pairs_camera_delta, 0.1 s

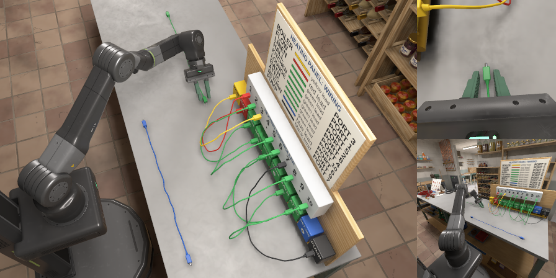R -17 -172 1464, 20 91 37, -94 28 -17, 26. Base. Camera 1178, 0 -52 -85

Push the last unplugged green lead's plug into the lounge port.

position x=+0 y=+0 z=+0 grip=-26
